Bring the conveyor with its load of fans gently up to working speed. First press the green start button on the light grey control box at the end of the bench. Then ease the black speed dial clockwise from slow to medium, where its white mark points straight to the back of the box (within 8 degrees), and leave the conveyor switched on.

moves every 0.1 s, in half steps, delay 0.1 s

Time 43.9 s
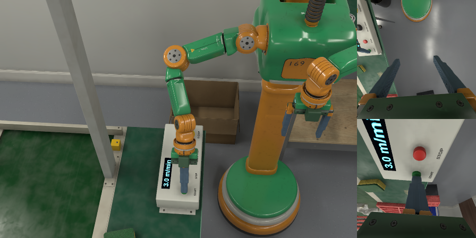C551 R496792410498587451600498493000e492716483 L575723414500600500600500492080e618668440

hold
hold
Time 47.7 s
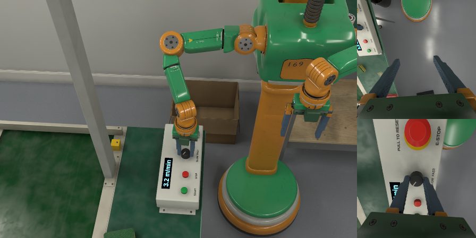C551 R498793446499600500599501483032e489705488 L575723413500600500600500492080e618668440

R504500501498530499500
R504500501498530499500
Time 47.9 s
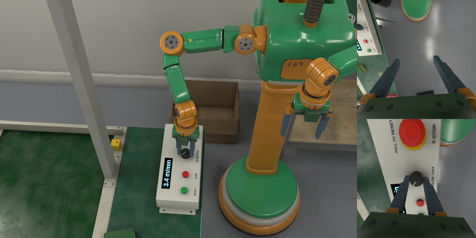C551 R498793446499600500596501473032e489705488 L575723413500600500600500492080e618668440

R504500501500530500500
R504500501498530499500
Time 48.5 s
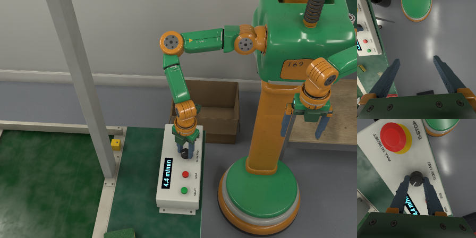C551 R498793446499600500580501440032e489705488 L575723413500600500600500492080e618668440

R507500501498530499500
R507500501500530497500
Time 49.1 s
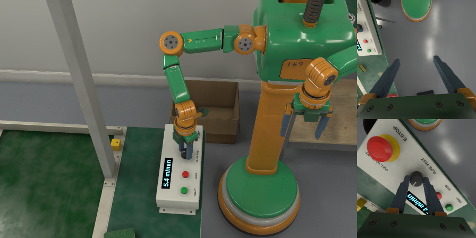C551 R498793446499600500558501418032e489705488 L574723413500600500600500492080e618668440

R507500501498522499500
R507500501498518499500
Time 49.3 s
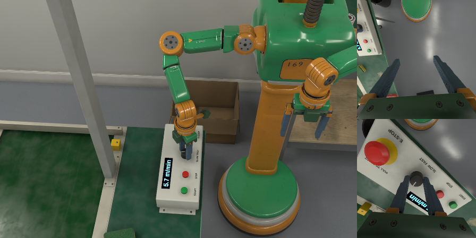C551 R498792446499600500550501413032e489705488 L575723413500600500600500492080e618668440

R507500501498512499500
R507500501498506499500
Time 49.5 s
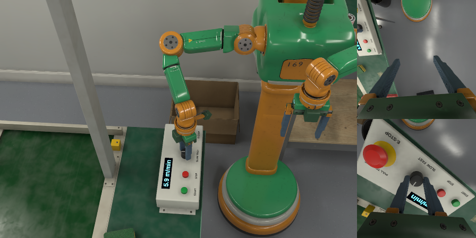C551 R498792446499600500545501411032e489705488 L575723413500600500600500492080e618668440

hold
hold
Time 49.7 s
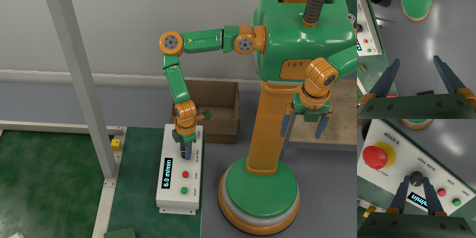C551 R498792446499600500543501410032e489705488 L575723413500600500600500492080e619668440

hold
hold
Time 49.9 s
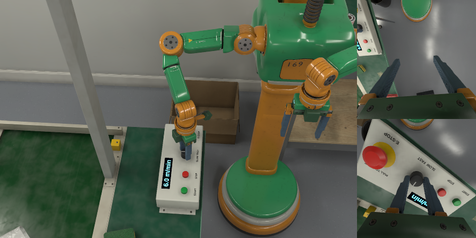C551 R498792446499600500543501410032e489705488 L575723413500600500600500492080e619668440

hold
R507500501498500499516
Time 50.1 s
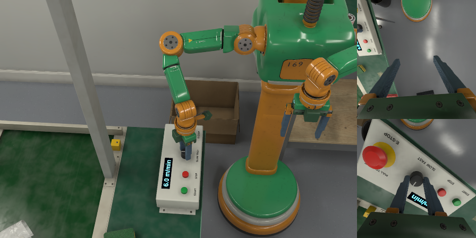C551 R498792446499600500543501410032e489705488 L575723413500600500600500492080e619668440

hold
hold
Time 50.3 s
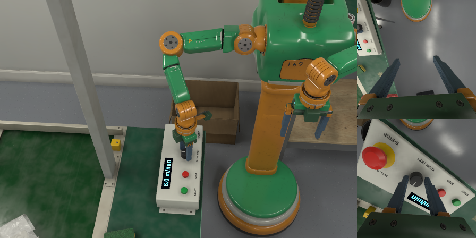C551 R498793446499600500543500410048e489705488 L575723413500600500600500492080e619668440

hold
R499496502500500500508
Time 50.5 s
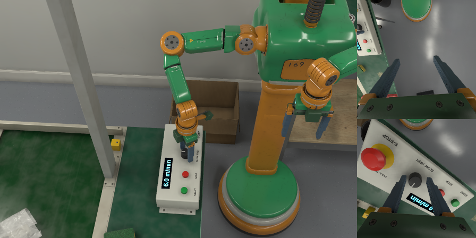C551 R499793446500600500543500410048e489705488 L575723413500600500600500492080e618668440

R499482502
R502464501500500500516
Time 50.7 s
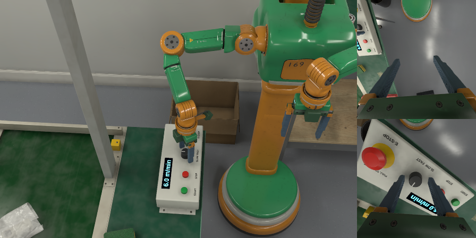C551 R498792446500600500543500410056e489705488 L575723413500600500600500492080e618668441

R503442502
R503426502500500500508
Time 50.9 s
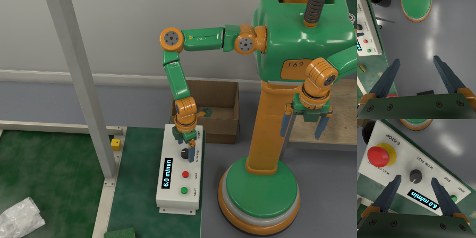C551 R498787446500600500543500410072e489702489 L575723413500600500600500492080e618668441

R503420502
R503428502
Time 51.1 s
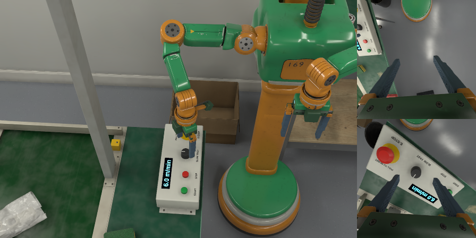C551 R498778446499600500543500410080e490697491 L575723413500600500600500492080e618668440

R502444501
R502464501
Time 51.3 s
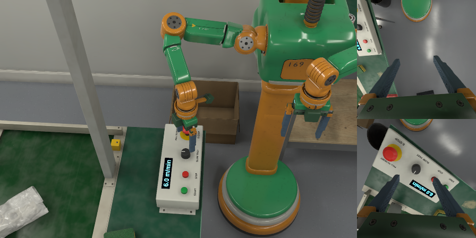C551 R498771446499600500543500410080e490692493 L575723413500600500600500492080e618668440

R502484501
hold
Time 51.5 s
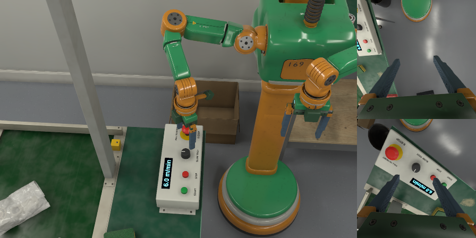C551 R498768446499600500543500410080e491691493 L575723413500600500600500492080e618668440

hold
hold
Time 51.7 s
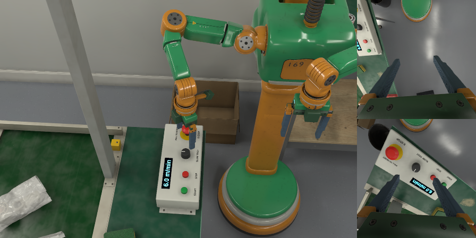C551 R498768446500600500543500410080e491691493 L575723413500600500600500492080e618668440

R503498502
hold
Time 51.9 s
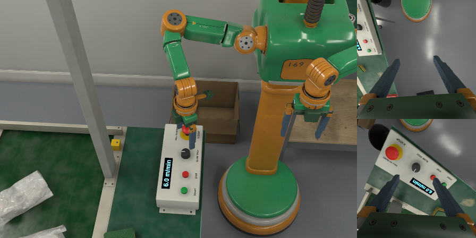C551 R498768446500600500543500410080e491691493 L575723413500600500600500492080e618668441

hold
hold
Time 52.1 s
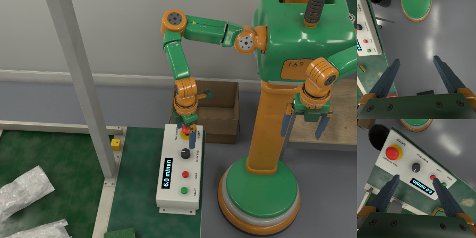C551 R498768446500600500543500410080e491691493 L575723413500600500600500492080e618668441

hold
hold
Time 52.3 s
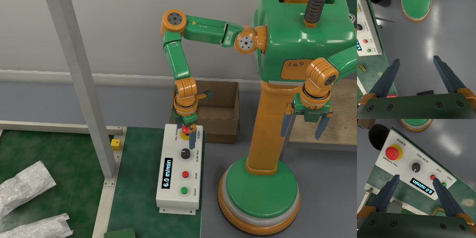C551 R498768446500600500543500410080e491691493 L575723413500600500600500492080e618668441

hold
hold
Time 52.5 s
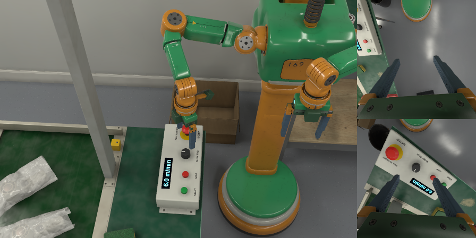C551 R498768446500600500543500410080e491691493 L575723413500600500600500492080e618668441

hold
hold
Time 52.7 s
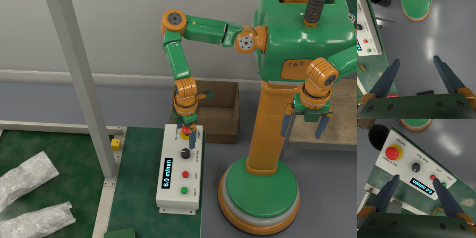C551 R498768446500600500543500410080e491691493 L575723413500600500600500492080e618668441

hold
hold
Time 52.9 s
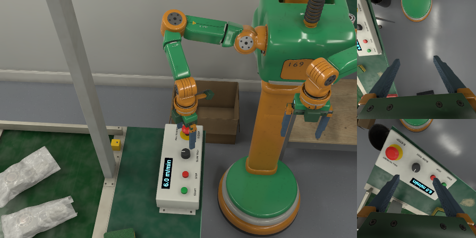C551 R498768446500600500543500410080e491691493 L575723413500600500600500492080e618668441

hold
hold
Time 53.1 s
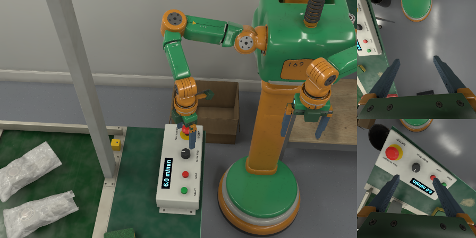C551 R498768446500600500543500410080e491691493 L575723413500600500600500492080e618668441

hold
hold
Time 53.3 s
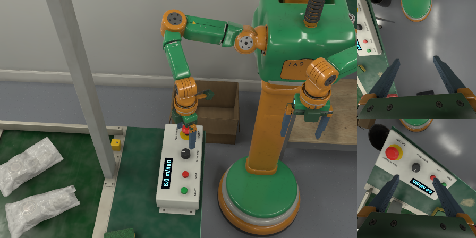C551 R498768446500600500543500410080e491691493 L575723413500600500600500492080e618668441

hold
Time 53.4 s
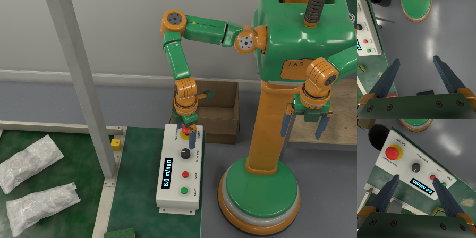C551 R498768446500600500543500410080e491691493 L575723413500600500600500492080e618668441

hold
hold
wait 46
done
